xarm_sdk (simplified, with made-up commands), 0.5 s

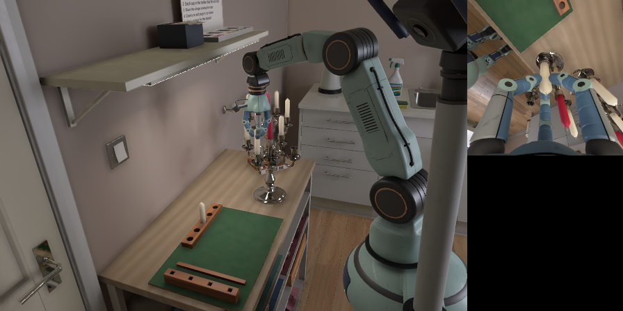R 455 -244 321, 2 -1 -100, 42 -91 1, 15, tips 0 -15 147, 14 8 146, -13 8 147. Base. Camera 82 816 775, 37 -82 -43, -92 -39 -4
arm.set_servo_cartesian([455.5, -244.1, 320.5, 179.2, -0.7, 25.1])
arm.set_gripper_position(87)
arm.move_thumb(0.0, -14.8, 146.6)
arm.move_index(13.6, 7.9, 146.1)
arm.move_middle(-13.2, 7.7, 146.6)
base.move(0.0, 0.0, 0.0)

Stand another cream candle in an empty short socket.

arm.set_servo_cartesian([455.3, -243.8, 312.0, 179.2, -0.7, 25.1])
arm.set_gripper_position(1)
arm.move_thumb(0.0, 2.7, 137.7)
arm.move_index(-7.8, -4.8, 132.8)
arm.move_middle(8.3, -5.0, 133.0)
base.move(0.0, -0.1, 0.0)
